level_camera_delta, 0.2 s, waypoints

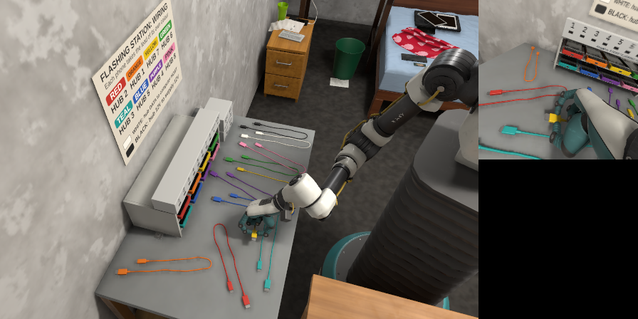R 45 945 512, -13 94 -32, -93 0 37, 4, tips 18 33 107, 25 58 108, 7 45 62, -10 43 55, -22 42 50. Base. Camera 1768, 0 76 65, 100 0 0

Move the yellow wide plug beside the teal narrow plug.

R528498488500495500496t501509495i495492495m500499500r500500500l500500500 B500500500
